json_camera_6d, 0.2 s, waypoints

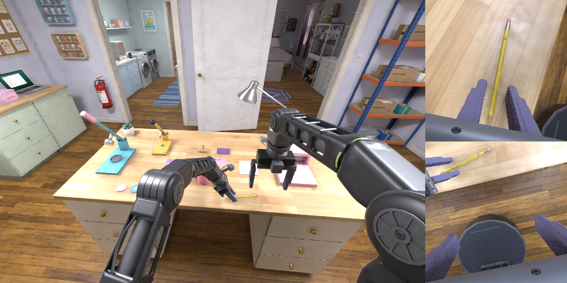R 201 157 635, 0 82 57, 100 5 -7, 110. L 106 281 894, 50 68 54, 10 57 -82, 29. Camera 758, 0 -82 -57
{"right": {"position": [0.201, 0.157, 0.635], "rotation": [0.085, -0.566, 0.820, 0.996, 0.048, -0.070], "gripper": 0.110}, "left": {"position": [0.106, 0.281, 0.894], "rotation": [0.859, -0.465, -0.212, 0.105, 0.567, -0.817], "gripper": 0.029}}

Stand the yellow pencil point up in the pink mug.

{"right": {"position": [0.201, 0.157, 0.635], "rotation": [0.085, -0.566, 0.820, 0.996, 0.048, -0.071], "gripper": 0.110}, "left": {"position": [0.107, 0.281, 0.894], "rotation": [0.859, -0.465, -0.213, 0.105, 0.568, -0.817], "gripper": 0.000}}
